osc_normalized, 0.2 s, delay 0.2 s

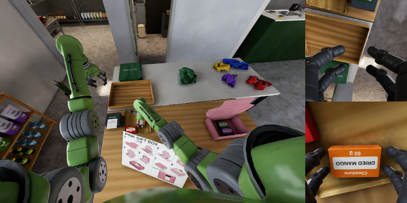R 511 37 826, 1 5 -100, 96 -27 0, 97, tips 18 -57 147, 18 56 147, -18 56 147, -18 -57 147. L 615 263 1201, 24 0 -97, -17 98 -4, 36, tips 18 26 146, 18 -26 146, -18 -26 147, -18 26 146. Base. Camera 108 -8 1640, 59 -7 -81, -12 -99 0

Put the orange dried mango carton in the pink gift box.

[0.000, 0.000, 0.000, 0.000, 0.000, 0.000, -0.32, 0.000, 0.000, 0.000, 0.000, -0.024, 0.000, 0.000, -0.023, 0.000, 0.000, 0.016, 0.000, 0.000, 0.000, 0.000, 0.000, 0.000, 0.000, 0.43, 0.000, 0.000, 0.000, 0.000, 0.000, 0.000, 0.000, 0.000, 0.000, 0.000, 0.000, 0.000, 0.000, 0.000, 0.000]
